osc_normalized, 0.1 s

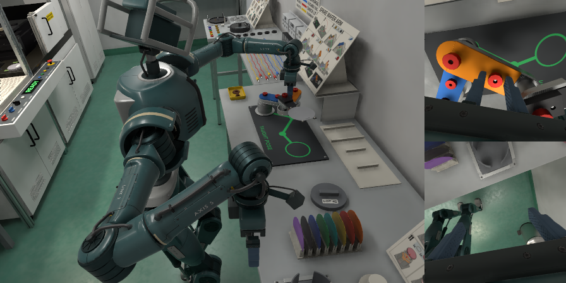R 284 -445 263, 0 0 -100, -1 -100 0, 110. L 504 346 157, 0 -1 -100, -25 -97 0, 32. Base. Camera 260 -862 837, -7 80 -60, 100 3 -9

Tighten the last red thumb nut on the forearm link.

[0.000, 0.000, 0.000, 0.000, 0.000, 0.000, -1.00, -0.005, 0.001, 0.090, 0.000, 0.000, 0.062, 0.41, 0.000, 0.000, 0.000]
